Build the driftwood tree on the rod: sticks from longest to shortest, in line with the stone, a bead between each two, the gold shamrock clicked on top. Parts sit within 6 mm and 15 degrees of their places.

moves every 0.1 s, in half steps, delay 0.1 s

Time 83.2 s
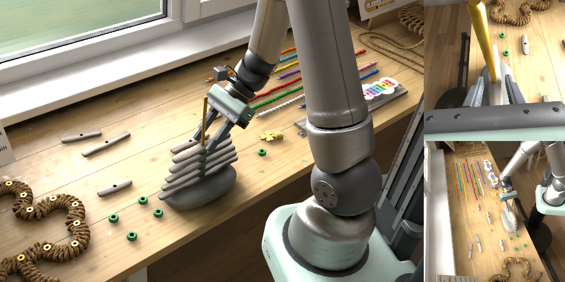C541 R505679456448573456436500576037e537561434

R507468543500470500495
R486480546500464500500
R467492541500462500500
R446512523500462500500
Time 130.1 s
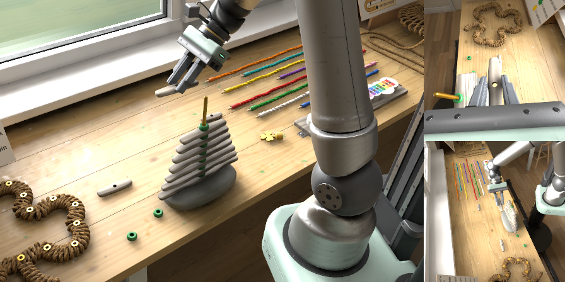C541 R491649468447573458437500578024e542554422

R557450472
R533472484
R511492497498498499500
hold
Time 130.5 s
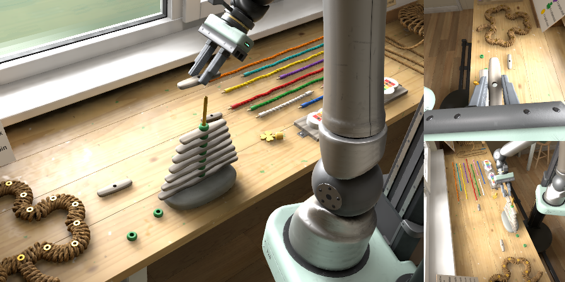C541 R499642464448573456436500577024e549551416

R500500500
R501500496
R508500477
R517502459
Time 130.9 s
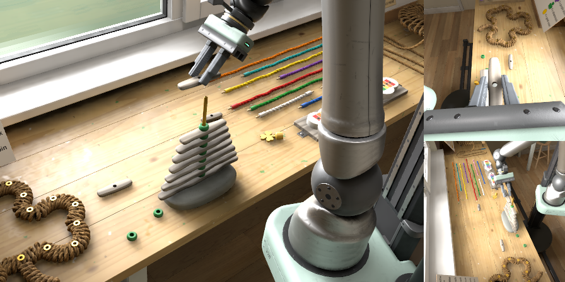C541 R499643464448573456435501576024e549551416

R520502456
R513504466
R508506479
R504508491
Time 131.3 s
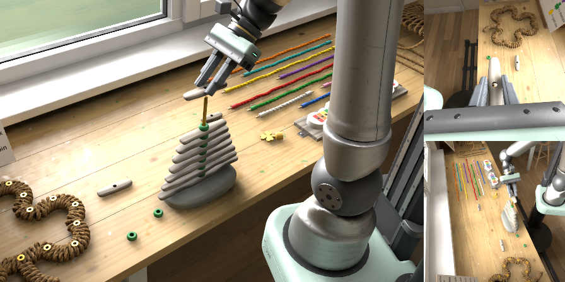C541 R503643455448573456436500576024e555549410

R501510498
R500514500
R500524500
R499536502
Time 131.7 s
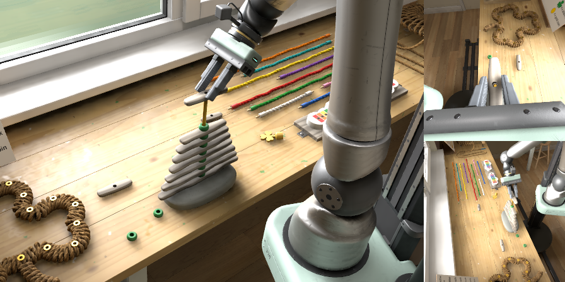C541 R503646455448573456435500576024e554549410

R500552500
R500564500
R500560500
R500548500
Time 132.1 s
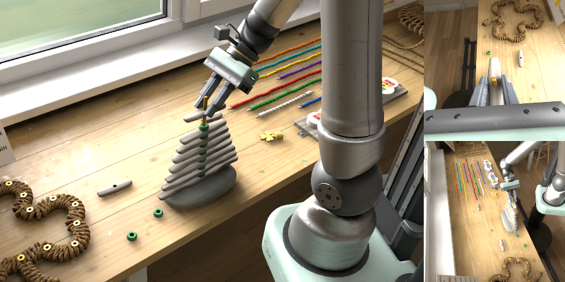C541 R503660455448573455435501576024e547552418

R500530500
R500514500502500501513
R500504500
hold
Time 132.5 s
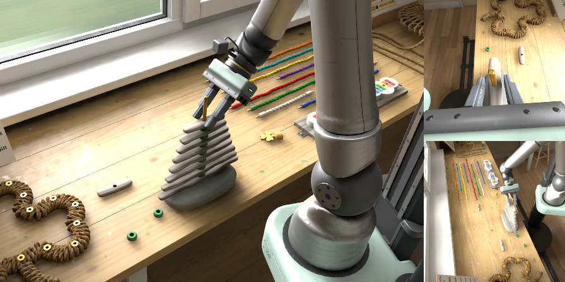C541 R503664455448573456435500576037e544554421

hold
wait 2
R512486509
R522468518500498500500
R523446523500486500500
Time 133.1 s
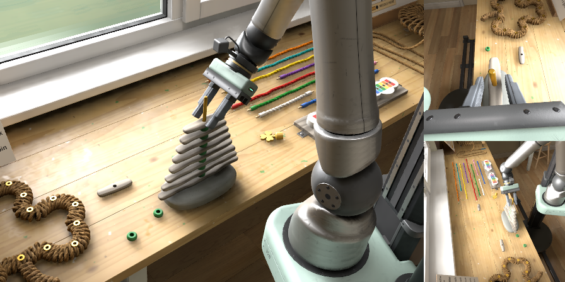C541 R504663456448573456435500576037e545553421

R515432521498474499495
R503430511498466499500
R491434496500462500500
R478444475500462500500
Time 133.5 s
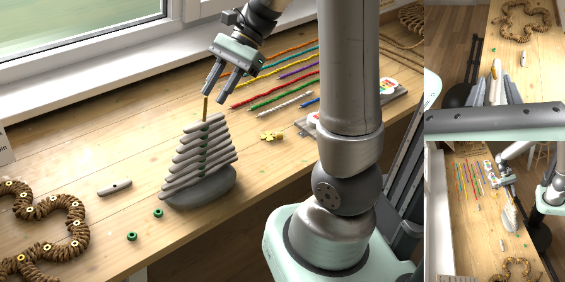C541 R507649460456573448423500564032e547552419

R469452461500462500500
R462460457500460500500
R458468456500460500500
R456480455498462499500
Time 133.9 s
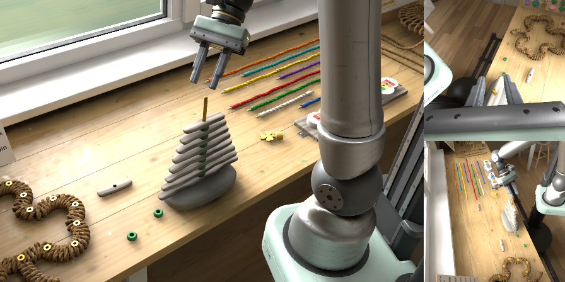C541 R501638452473574438408500539032e547552415

R456486455498462499500
R454492455499462502500
R455496453500462500500
R455498453500462500500
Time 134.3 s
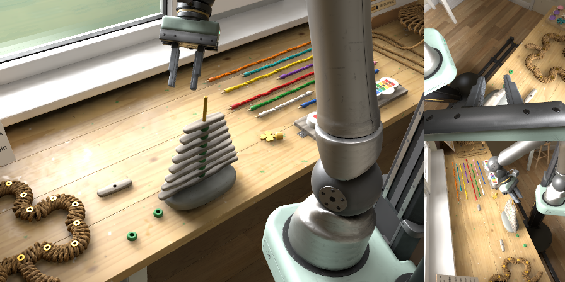C541 R491634443493573432401500510032e541553415

R453500457500462500500
R455500457500464500500
R453502457498464499500
R455506457498462499500
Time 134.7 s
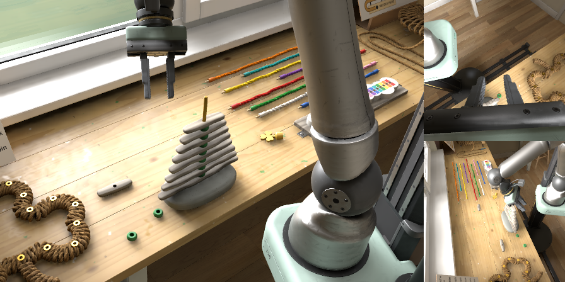C541 R481634433513574434402500481032e533555414

R457512460499462502500
R462520463499462502500
R465532466500462500500
R468548473500462500500
